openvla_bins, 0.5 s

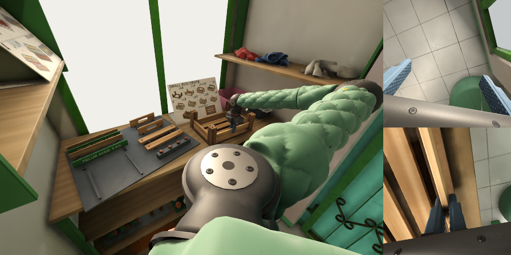R 267 20 1046, 0 83 56, 49 49 -72, 8. L -531 732 7, -11 89 44, 7 -44 90, 110. Base. Head -72 34. Camera 660, 0 -83 -56

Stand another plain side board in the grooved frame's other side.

128 139 135 127 127 129 51 128 128 128 128 128 128 255 128 128 128 128 128
